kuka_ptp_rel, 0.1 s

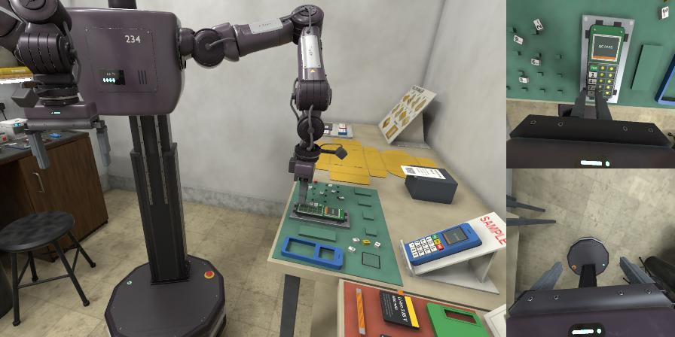R joints 130 22 -118 123 -61 24 -172, 370 -61 1058, 0 0 -100, 0 -100 0, 110. L joints 8 106 -42 114 -53 2 -9, 303 477 895, 0 0 -100, 90 -44 0, 17. Torso joints 780. Base. Camera 947 222 1276, -90 15 -40, 16 99 2

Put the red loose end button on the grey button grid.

L: PTP_REL {A1 0.39, A2 2.12, A3 -2.73, A4 0.42, A5 2.67, A6 0.98, A7 -0.69}
L: GRIP(20.3)
